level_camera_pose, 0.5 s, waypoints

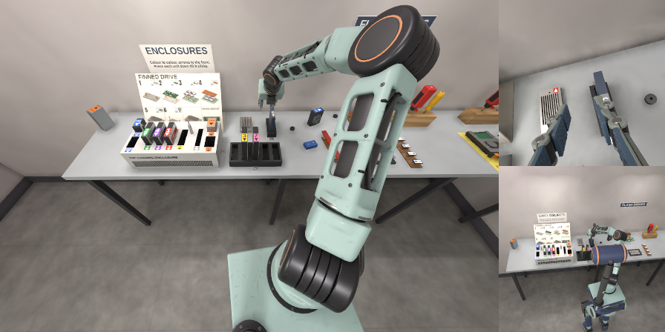R 82 499 755, -2 81 58, 100 0 2, 38. Base. Head -9 53. Camera 689, 0 79 61, 100 0 0
R521625439498581558600500502038 B500500500 E500500

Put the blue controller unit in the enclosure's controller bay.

R528630441498580559600500502038
